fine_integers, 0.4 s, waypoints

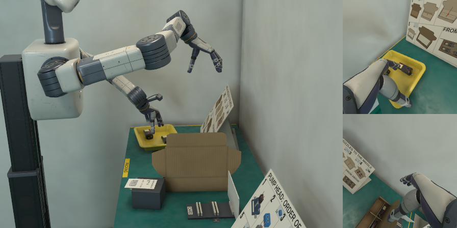R 625 23 472, 0 0 -100, 100 0 0, 96, tips 15 -12 123, 21 106 124, 4 106 125, -13 107 122, -28 104 102. L 454 328 121, 20 -10 -98, -42 -91 1, 96, tips 15 11 123, 24 -105 125, 6 -105 126, -10 -40 66, -21 -39 59. Base. Camera 266 -1666 846, 12 94 -31, 99 -14 -2
62453,2308,47190,22233,22195,37,9600,1498,-1202,12307,2109,10564,12424,396,10632,12533,-1253,10668,12163,-2809,10437,10222,45416,32839,12148,29954,-6624,3333,9600,1501,1081,12339,2410,-10485,12462,602,-10498,12559,-1000,-4020,6579,-2132,-3877,5908,0,0,0

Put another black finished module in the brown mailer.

62456,2299,47185,22230,22192,30,9600,1492,-1200,12307,2112,10562,12425,393,10631,12533,-1256,10666,12164,-2811,10436,10223,43510,48355,10097,31345,681,2197,9600,1505,1092,12336,2402,-10492,12434,598,-10535,12551,-1004,-4027,6534,-2104,-3879,5922,0,7,1
